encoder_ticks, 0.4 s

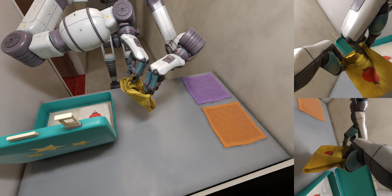R joints 81 31 -71 124 24 -101 35, 639 -27 295, 28 -43 -86, 87 49 4, 0, tips 18 48 153, 25 69 155, 8 56 79. L joints 49 19 -17 103 67 -71 -31, 734 29 287, 22 -41 -89, -41 78 -46, 0, tips 21 -48 151, 27 -69 154, 9 -55 78. Torso joints 524. Base. Camera 1086 -107 690, -61 21 -76, 31 95 2
2964,2401,1237,3459,2320,896,2451,0,18,48,153,25,69,155,8,56,79,2604,2268,1857,3216,2811,1237,1697,0,21,-48,151,27,-69,154,9,-55,78,524,0,0,2048

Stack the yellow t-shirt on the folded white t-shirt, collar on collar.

2964,2399,1236,3458,2319,895,2451,0,24,73,144,29,44,144,8,56,79,2602,2269,1859,3216,2814,1237,1695,0,24,-67,144,28,-49,145,9,-56,78,524,-1,18,2022
